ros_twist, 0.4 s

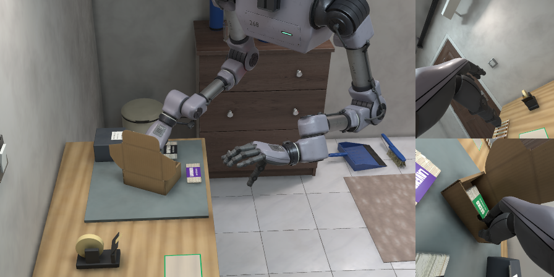R 320 -316 60, 17 -38 -91, 91 41 0, 0, tips 15 40 124, 21 53 125, 5 51 125, -11 50 121, -28 49 110. L 442 162 294, 69 -39 -61, -49 36 -79, 96, tips 15 12 123, 26 -105 124, 5 -106 125, -16 -106 122, -40 -102 103. Base. Camera 1530 963 1261, -65 -54 -54, -64 76 0

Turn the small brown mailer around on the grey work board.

right_twist: {linear: {x: -0.036, y: 0.022, z: 0.001}, angular: {x: 0.00, y: -0.01, z: -0.61}}
right_gripper: {position: 0.000}
right_thumb: {thumb_x: 0.000, thumb_y: 0.000, thumb_z: 0.000}
right_index: {index_x: 0.000, index_y: 0.000, index_z: 0.000}
right_middle: {middle_x: 0.000, middle_y: 0.000, middle_z: 0.000}
right_ring: {ring_x: 0.000, ring_y: 0.000, ring_z: 0.000}
right_little: {little_x: 0.000, little_y: 0.000, little_z: 0.000}
left_twist: {linear: {x: 0.000, y: 0.000, z: 0.000}, angular: {x: 0.00, y: 0.00, z: 0.00}}
left_gripper: {position: 0.096}
left_thumb: {thumb_x: 0.000, thumb_y: 0.000, thumb_z: 0.000}
left_index: {index_x: 0.000, index_y: 0.000, index_z: 0.000}
left_middle: {middle_x: 0.000, middle_y: 0.000, middle_z: 0.000}
left_ring: {ring_x: 0.000, ring_y: 0.000, ring_z: 0.000}
left_little: {little_x: 0.000, little_y: 0.000, little_z: 0.000}
cmd_vel: {linear: {x: 0.000, y: 0.000}, angular: {z: 0.000}}
